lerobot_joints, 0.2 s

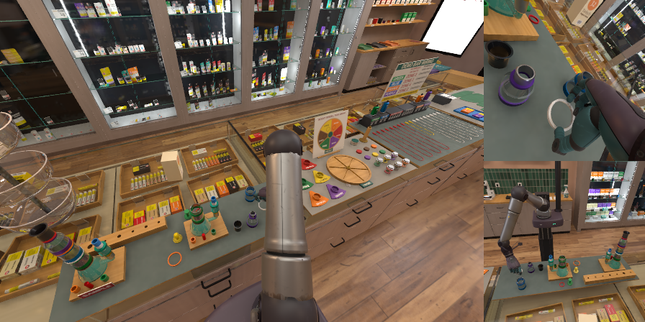R joints 27 60 -17 95 -94 -47 42, 503 -224 48, 0 0 -100, 87 50 0, 32, tips 15 14 111, 16 78 110, 6 45 66, -10 42 58, -22 41 53. Torso joints 932. Base. Camera 20 117 866, 68 -31 -67, -41 -91 0
{"j1.pos": 27.1, "j2.pos": 60.4, "j3.pos": -16.8, "j4.pos": 94.8, "j5.pos": -93.7, "j6.pos": -47.0, "j7.pos": 41.7, "grip.pos": 33, "thumb_x.pos": 15.2, "thumb_y.pos": 14.4, "thumb_z.pos": 110.7, "index_x.pos": 15.8, "index_y.pos": 78.3, "index_z.pos": 110.1, "middle_x.pos": 6.2, "middle_y.pos": 44.6, "middle_z.pos": 65.8, "ring_x.pos": -10.1, "ring_y.pos": 42.1, "ring_z.pos": 58.2, "little_x.pos": -21.7, "little_y.pos": 40.7, "little_z.pos": 53.0, "t1.pos": 932.5, "forward.pos": 0.0, "left.pos": 0.0, "turn_left.pos": 0.0}

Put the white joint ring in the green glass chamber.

{"j1.pos": 21.7, "j2.pos": 50.8, "j3.pos": -17.7, "j4.pos": 102.0, "j5.pos": -95.5, "j6.pos": -45.4, "j7.pos": 46.6, "grip.pos": 18, "thumb_x.pos": 15.1, "thumb_y.pos": 18.4, "thumb_z.pos": 109.7, "index_x.pos": 16.5, "index_y.pos": 74.3, "index_z.pos": 109.1, "middle_x.pos": 6.2, "middle_y.pos": 44.6, "middle_z.pos": 63.9, "ring_x.pos": -10.3, "ring_y.pos": 42.5, "ring_z.pos": 56.9, "little_x.pos": -21.5, "little_y.pos": 41.7, "little_z.pos": 51.5, "t1.pos": 932.5, "forward.pos": -0.1, "left.pos": 0.2, "turn_left.pos": 0.0}
